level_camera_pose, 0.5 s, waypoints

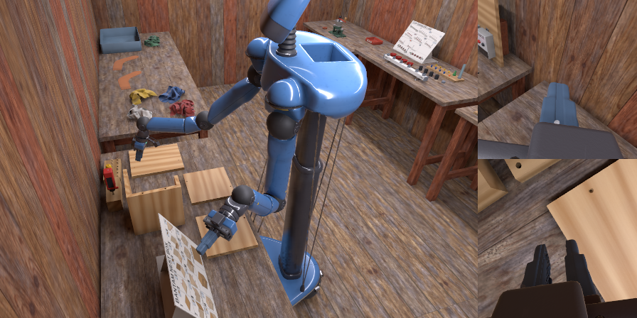R -528 1155 1562, -26 96 2, 6 0 100, 20. L -100 860 698, -57 27 -78, -81 0 59, 0. Base. Camera 1300, 1 60 80, 100 -2 0
R368789640474596502506500600020 L475715425443527422419500559000 B500500500

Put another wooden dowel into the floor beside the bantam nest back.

R368789641474596502506500600020 L475715426443527422419500559000 B507389574
